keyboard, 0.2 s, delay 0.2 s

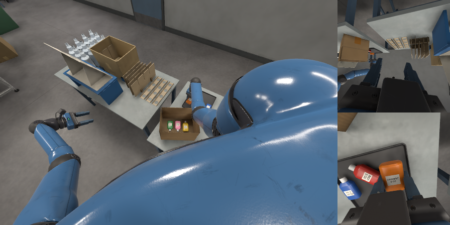R 199 853 589, 0 100 0, -82 0 57, 45. L -533 680 329, 62 57 54, -58 -14 80, 56. Base. Head -30 62. Camera 926, 0 88 47, 100 0 0

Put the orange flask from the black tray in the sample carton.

R> a8 r18 s3 i4 e11 x10
